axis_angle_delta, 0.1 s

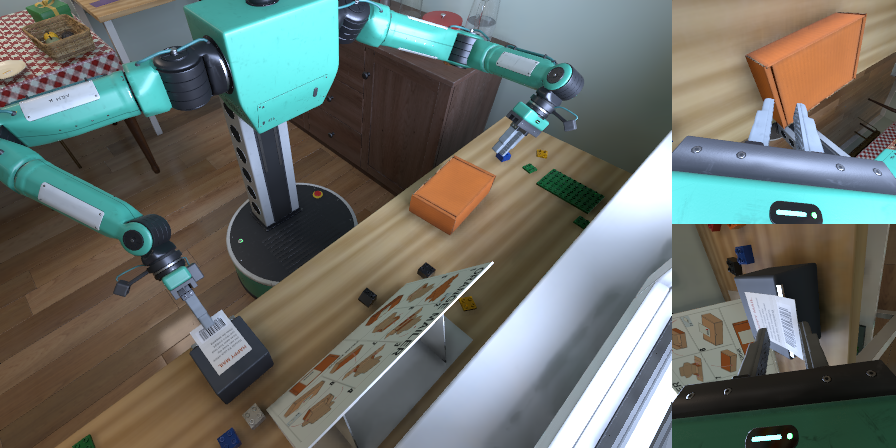R 487 -492 96, 75 2 -67, -67 -3 -75, 35. L 584 366 136, -17 -56 -81, -26 -77 58, 24. Base. Camera 922 -489 804, -50 40 -77, 64 77 -2

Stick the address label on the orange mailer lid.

right position: 0.2 0.0 0.0; rotation: -0.40 -0.91 0.12 0.2; gripper: 3.4
left position: 0.0 0.0 0.0
base: 0.0 0.0 0.0
